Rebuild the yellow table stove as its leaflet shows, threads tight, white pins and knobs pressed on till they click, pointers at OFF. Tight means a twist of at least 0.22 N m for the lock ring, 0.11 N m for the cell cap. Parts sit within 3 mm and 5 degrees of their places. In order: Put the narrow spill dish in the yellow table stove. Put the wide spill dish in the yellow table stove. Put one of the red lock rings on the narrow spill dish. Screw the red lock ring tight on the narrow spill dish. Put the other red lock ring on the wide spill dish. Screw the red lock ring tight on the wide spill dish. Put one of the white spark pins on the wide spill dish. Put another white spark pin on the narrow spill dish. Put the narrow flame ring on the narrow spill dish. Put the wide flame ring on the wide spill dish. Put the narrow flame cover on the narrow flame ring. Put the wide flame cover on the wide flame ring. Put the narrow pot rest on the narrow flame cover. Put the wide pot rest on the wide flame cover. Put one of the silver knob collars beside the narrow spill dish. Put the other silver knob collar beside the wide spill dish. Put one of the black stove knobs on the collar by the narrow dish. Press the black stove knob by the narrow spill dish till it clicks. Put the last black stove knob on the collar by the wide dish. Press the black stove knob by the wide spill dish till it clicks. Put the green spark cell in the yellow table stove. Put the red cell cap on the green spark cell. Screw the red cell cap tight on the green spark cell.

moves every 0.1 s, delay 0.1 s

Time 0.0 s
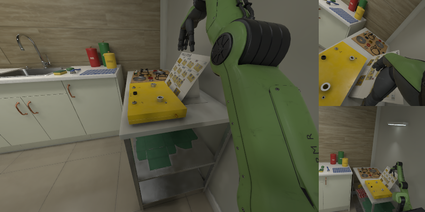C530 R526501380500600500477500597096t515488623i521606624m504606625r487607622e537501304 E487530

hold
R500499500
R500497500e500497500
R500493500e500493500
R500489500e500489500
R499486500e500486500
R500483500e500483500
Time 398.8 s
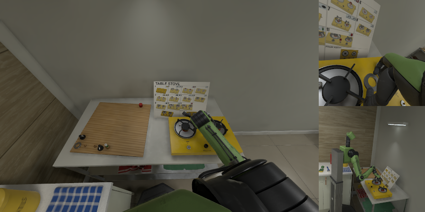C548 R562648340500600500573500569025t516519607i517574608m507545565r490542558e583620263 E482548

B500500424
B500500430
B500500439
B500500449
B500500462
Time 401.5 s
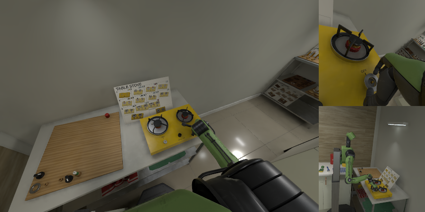C548 R560664342500600500552500585025t516519607i517574608m507545565r490542558e583621255 E482548

R499502500500499500500
R500503500
R500503500500499500500
R500503500500499500500
hold
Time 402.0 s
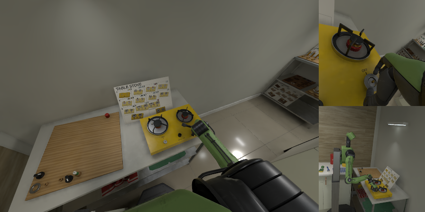C548 R559665342500600500551500586025t516519607i517574608m507545565r490542558e583621255 E482548

hold
R500503500500499500500t501503500i500496499
R500504500t500501500i500499500
Rt500499500i500501500
Rt499498500i500503500
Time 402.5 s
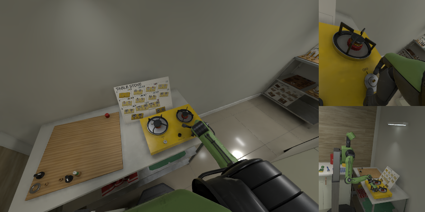C548 R559666342500600500550500587025t516519607i516574608m507545565r490542558e583621254 E482548

Rt499496501i500504500
R500499500t499495504i499506503m500500501r500500501
R500494500500502500500t499494505i499507506m500499505r500499504
R500487500500504500500m500500506r500499505
R499480500500507500500t500497503m500500506r500499505
R500475500500509500500m500500505r500499504
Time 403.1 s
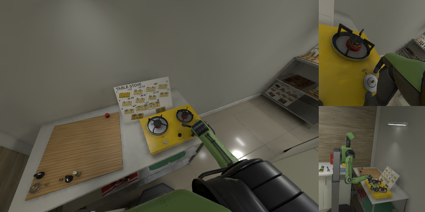C548 R559664342500600500551500586035t515513611i515582612m507544567r490541560e583621255 E482548

R500469500499511500500r500499503
R500466500499513500500
R500468500500512500500r500500501
R500474500500509500500
R500484500499505500500
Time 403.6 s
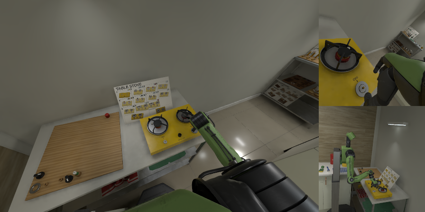C548 R559648342500600500568500574037t515511613i515583614m507544574r490540565e582620263 E482548

hold
hold
R500500500500500500500
Rm500500501
B500500504
B500500511
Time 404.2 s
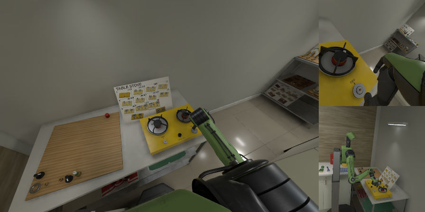C548 R559644342500600500571500570037t515511613i515583614m507544574r490540566e581620266 E482548

B500500520
B500500529
B500500537
B500500545
R499500501 B500500552
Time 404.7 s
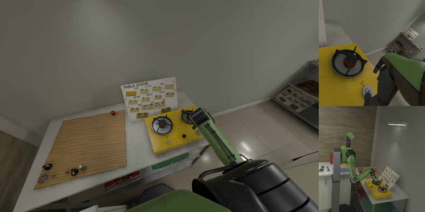C548 R559644342500600500571500570037t515511613i515583614m507544574r490540566e581620266 E482548

B500500559
B500500565
B500500570
B500500575
B500500580
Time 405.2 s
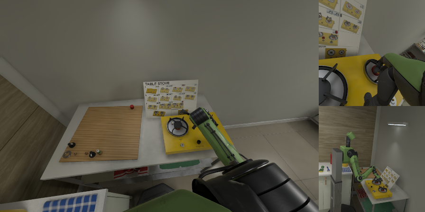C548 R559644342500600500571500570037t515511613i515583614m507544574r490540566e581620266 E482548

B500500583
B500500586
B500500586
R499499500 B500500588
B500500588
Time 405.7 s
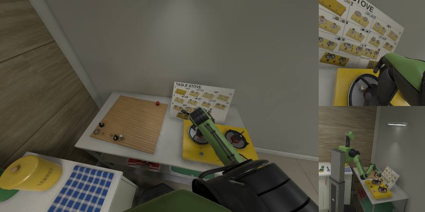C548 R559644342500600500571500570037t515511613i515583614m507544574r490540566e581620266 E482548

B500500587
B500500585
B500500583
B500500579
B500500574
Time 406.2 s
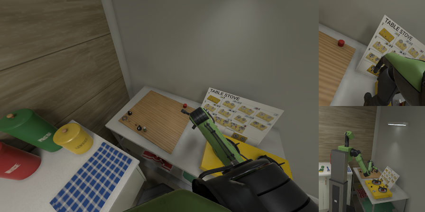C548 R559644342500600500571500570037t515511613i515583614m507544574r490540566e581620266 E482548

B500500570
R500500499 B500500564
B500500558
B500500551
B500500545
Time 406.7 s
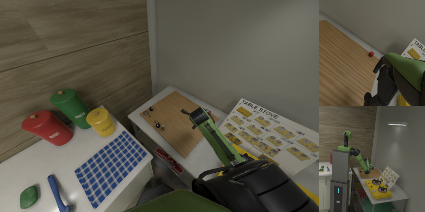C548 R559644342500600500571500570037t515511613i515583614m507544574r490540566e581620266 E482548

R500500500 B500500536
B500500528
B500500519
R500500499 B500500511
R501500499
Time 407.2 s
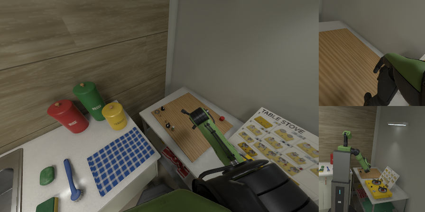C548 R559644342500600500571500570037t515511613i515583614m507544574r490540566e581620266 E482548

hold
hold
hold
R491500507500493500500t500501500i500498500
R483500514500486500500t500506499i500494499m500499498r500500499
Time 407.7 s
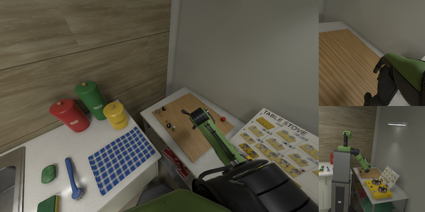C548 R560644342500600500571500570037t515511613i515583614m507544574r490540566e582620266 E482548

R476500519500481500500t500502500i500497500m500499500r500500501
R473500521500481500500t500506499i500494499m500500498r500500498
R469500524500480500500t501508498i501492498m500500497r500500497
R466500526500480500500t501509499i501492498
R463500529500480500500t500495499i500506499m500500502r500500502
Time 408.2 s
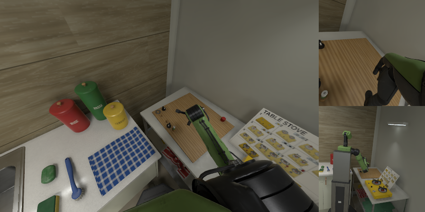C548 R548644351500600499547500588027t515517612i516575613m507544572r490540564e571624270 E482548

R460500532501481501500i499509500
R457500534501481501500
R455500535501481500500
R454500535500482500500
R453500536500483500500
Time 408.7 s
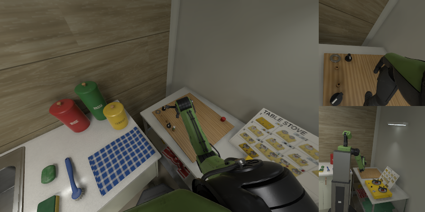C548 R527644368500600500514500599034t515513611i515581612m507544574r490540566e551626282 E482548

R454500536501485501500
R454501536501486501500
R456505535501487500500
R459510532501488500500
R470522523500492500500
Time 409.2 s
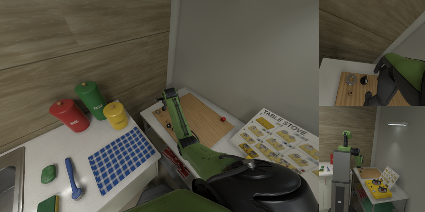C548 R504645386500600500486500599035t515512611i515581612m507544574r490540566e531619296 E482548

R482532514500496500500
R493536505501498501500
R498532501
R501526499
R501519500500500500500
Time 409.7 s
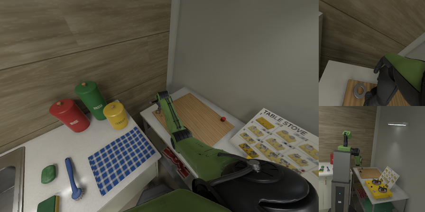C548 R494659393500600500477500597035t515512611i515581612m507544574r490540566e524615300 E482548

R501511500
hold
hold
hold
hold
R500509500
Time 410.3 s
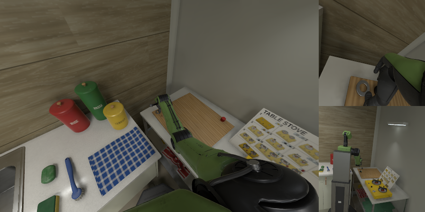C548 R495664393500600500477500597035t515512611i515581612m507544574r490540566e524615300 E482548

R500518500
R499522500
R499520500
R500518500
R500515500
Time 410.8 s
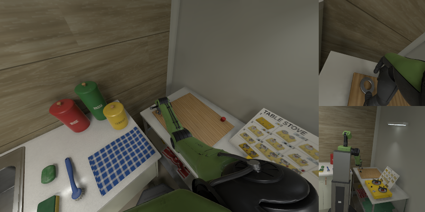C548 R495672393500600500477500597035t515512611i515581612m507544574r490540566e524614301 E482548

R500512500
R500509500
R500505500
hold
R500501499
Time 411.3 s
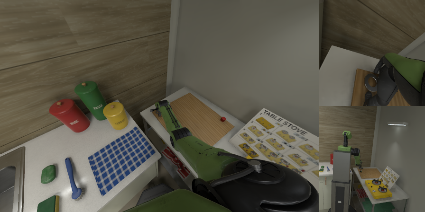C548 R495678393500600500477500597035t515512611i515581612m507544574r490540566e524613302 E482548

hold
Rt501504496i501496496
Rt501505496i501495496
hold
Rt500504498i500497499
R500500500t501505499i501495500
Ri501495500
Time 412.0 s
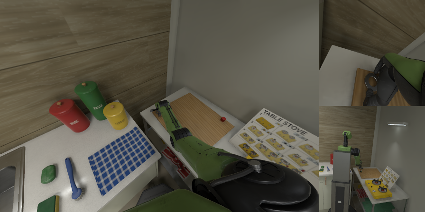C548 R495678393500600500477500597027t516518607i516576608m507544574r490540566e524614302 E482548

Rt501504500i500499500
Rt500500499i500498499
R500501500t499503499i500496498m500500497r500500497
R500502500
R500502500m500500497r500500497
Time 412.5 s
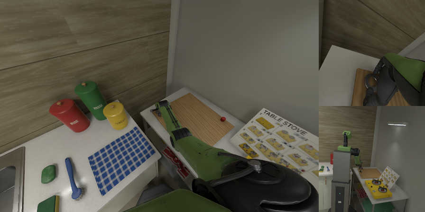C548 R495678393500600500477500597024t517519606i516574607m507544574r490540566e524614302 E482548

Rm500500497r500500497
Rm500500497r500500497
Rm500500497
Rt500503499m500500497r500500497
hold
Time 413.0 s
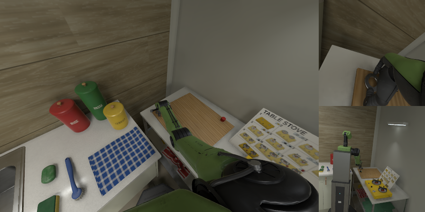C548 R495678393500600500477500597024t516519607i516574607m507544568r490540560e524613302 E482548

Rm500500497r500501498
R500501500
R500496500e500494500
R500488500m500501499r500501499e500487500
R500481501e500481501
R499482500e500481501
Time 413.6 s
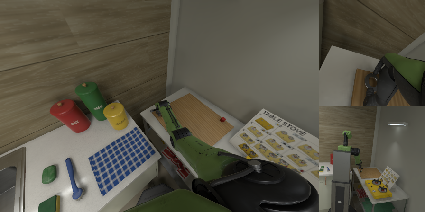C548 R495679393500600500477500597024t516519607i516574607m507544565r490541558e524613302 E482548

R500489499e500488501
hold
R500500500
hold
hold
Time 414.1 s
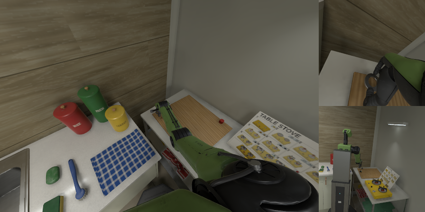C548 R495679393500600500477500597025t516519607i516574607m507545564r490542557e524613302 E482548

R499498500
R499495500
R500490500
R500486500
R500481500
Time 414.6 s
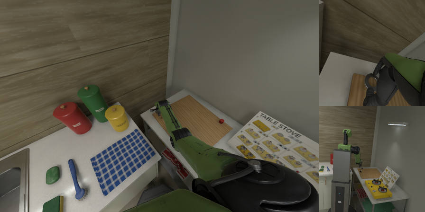C548 R495678393500600500477500597025t516519607i516574607m507545564r490542557e524614301 E482548

R500477500
R500473499
R502469497500501500500
R505468492
R511473482499503500500
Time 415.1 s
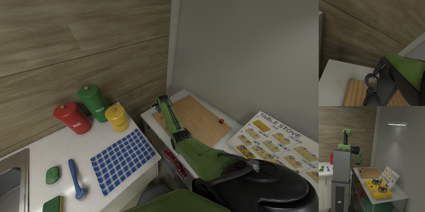C548 R495666393500600500477500597025t516519607i516574607m507545564r490542557e525616300 E482548

R517479471499504500500
R523488462500505500500
R527495458500505500500
R530500454499506500500
R531501452499507500500
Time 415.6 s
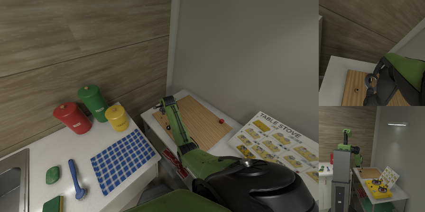C548 R505655378500600501484499599025t516519607i516574607m507545564r490542557e533625287 E482548

R531501450499508500500
R531501450499508500500
R531500450500508500500
R532501450500508500500
R532501450499509499500
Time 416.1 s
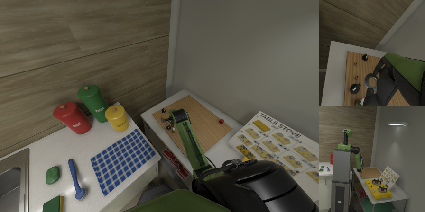C548 R521655353500600501498499600025t516519607i516574607m507545564r490542557e550632265 E482548

R532501450499509499500
R532501451499508500500
R531501451500507500500
R530500453500505500500
R528500456499503500500
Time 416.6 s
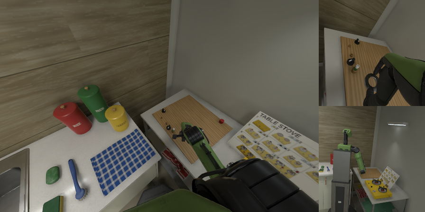C548 R535655330500600500511500599025t516519607i516574607m507545564r490542557e574627243 E482548

R523501463499501500500
R517501472499499500500
R509500484499498500500
hold
hold
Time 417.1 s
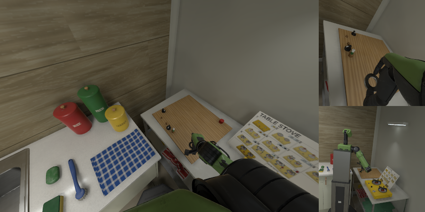C548 R548655310500600500514500599025t516519607i516574607m507545564r490542557e597609233 E482548

hold
hold
B500500495
B500500486
R500500500500500500500 B500500473
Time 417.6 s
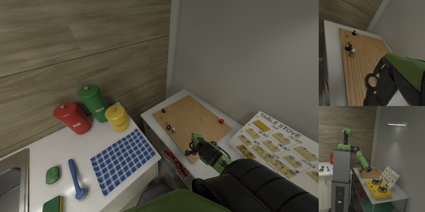C548 R548655310500600500514500599025t516519607i516574607m507545564r490542557e597609232 E482548

R501500499 B500500462
B500500452
B500500443
B500500435
B500500428
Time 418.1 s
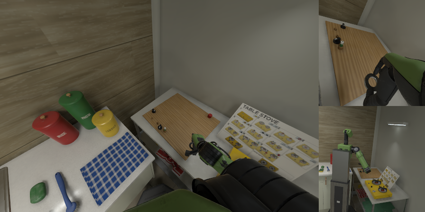C548 R548655310500600500514500599025t516519607i516574607m507545564r490542557e598608230 E482548

R501500500 B500500423
B500500419
B500500417
B500500416
B500500416
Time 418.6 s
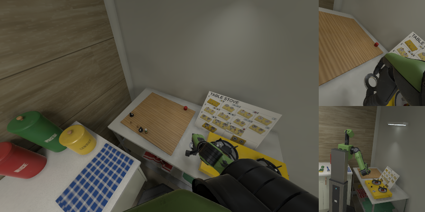C548 R548655310500600500514500599025t516519607i516574607m507545564r490542557e598608232 E482548

B500500419
B500500423
B500500428
B500500435
R499499500 B500500444
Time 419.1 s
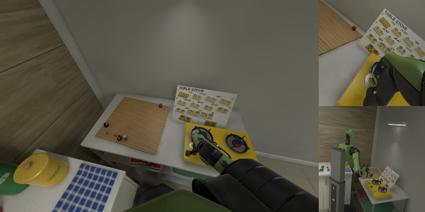C548 R548655310500600500514500599025t516519607i516574607m507545564r490542557e598608232 E482548

B500500453
B500500462
B500500473
R499500501 B500500484
hold
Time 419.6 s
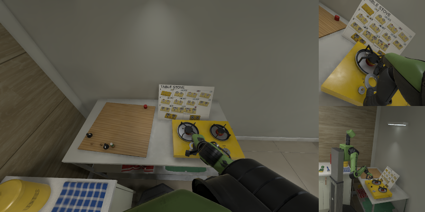C548 R548655310500600500514500599025t516519607i516574607m507545564r490542557e598608232 E482548

hold
R499500500
hold
hold
hold
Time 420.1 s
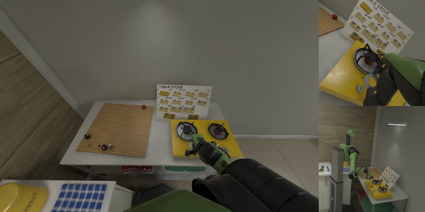C548 R548655310500600500514500599025t516519607i516574607m507545564r490542557e597609232 E482548

R499511500500496500500
R497521500500493500500
R497526500500493500500
R498523500500494500500
R499520500500495500500
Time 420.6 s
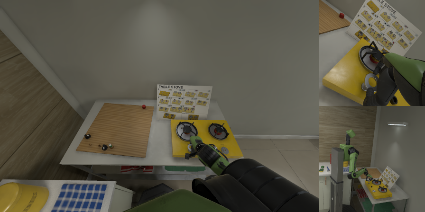C548 R547663310500600500505500600025t516519607i516574607m507545564r490542557e594611229 E482548

R499517500500497500500
R500514500500498500500
R500510500
R500505500500499500500
hold
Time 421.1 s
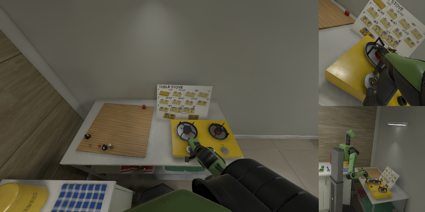C548 R547671310500600500501500600025t516519607i516574607m507545564r490542557e591613226 E482548

hold
R500500500501500501500
R500501500
R500502500
R500503500500499500500
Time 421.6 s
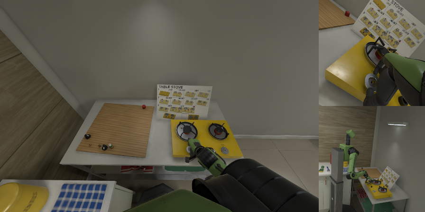C548 R547671310499600500500500600025t516519607i516574607m507545564r490542557e591613226 E482548

R500504500
R500504500
hold
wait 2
Rt500502499i500498500
R499501500t499500500i500499500
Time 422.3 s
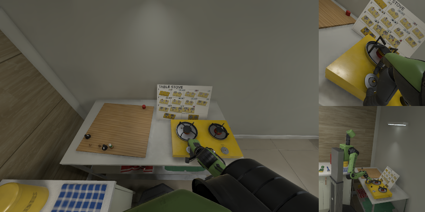C548 R547673310499600500499500600025t516519607i516574607m507545564r490542557e590613225 E482548

Rt499498500i500502500
Rt498497501i500503500
R500500500t500495503i499505501
R500499500t500493507i499507507m500499504r500499504
R500493500500501500500m500500506r500499505
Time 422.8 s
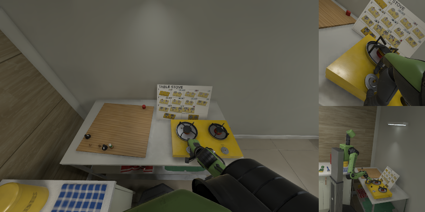C548 R547673310499600500499500600029t515517608i516577608m507545564r490542557e590614225 E482548

R500487500500502500500m500500506r500498506
R500480500500503500500t500499501i500501501m500500506r500499505
R500476500500504500500
R500471500500506500500r500500502
R500467500500508500500
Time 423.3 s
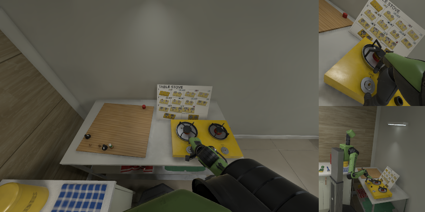C548 R547666310499600501503500600037t515511614i515583614m507544573r490540565e593611228 E482548

R500468500500509500500m500500501r500500501
R500474500500509500500
R500485500
R500494500500502499500
hold
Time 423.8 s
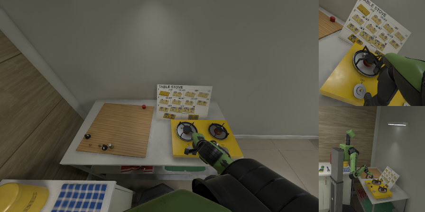C548 R547652310499600501517499599037t515511614i515583614m507544574r490540566e597609233 E482548

hold
R500500499500500500500
Rt500498502i499503503
Rt502491508i499510509
Rt501484510i499518510
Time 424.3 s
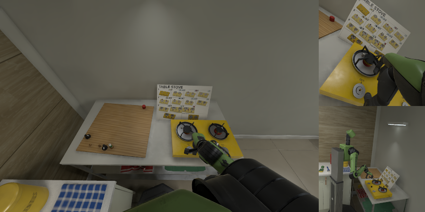C548 R547652310500600501517500599038t515511614i515583615m507544574r490540566e597609234 E482548

Rt498481507i501518506
Rt499486502i502509501
Rt500493500i501504499
Rt500497499
hold
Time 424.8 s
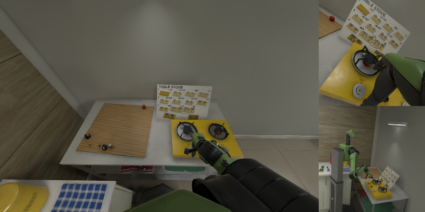C548 R547652310500600501517500599068t515489623i515602625m507544574r490540566e597609234 E482548

hold
Rt500499500
hold
hold
B500500503
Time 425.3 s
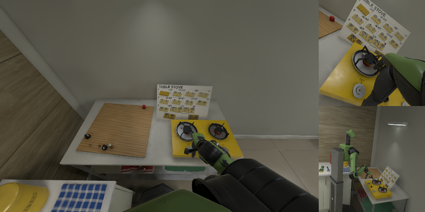C548 R547652310500600501517500599072t515487623i515604624m507544574r490540566e597609234 E482548

B500500512
B500500525
R499500501 B500500539
R498501501 B500500551
B500500561
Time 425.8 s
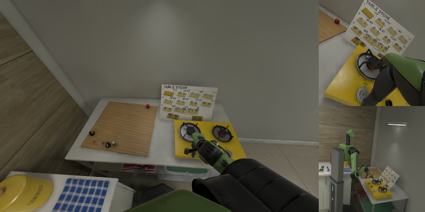C548 R547652310499600501517499599071t515488623i515604624m507544574r490540566e596609235 E482548

R499500500 B500500568
B500500574
B500500579
R499500501 B500500581
B500500581
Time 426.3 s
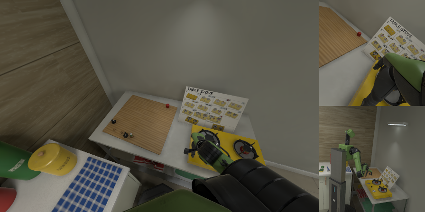C548 R547652310499600500517500599071t515488623i515604624m507544574r490540566e596610233 E482548

R499500500 B500500578
B500500574
B500500567
B500500558
B500500548
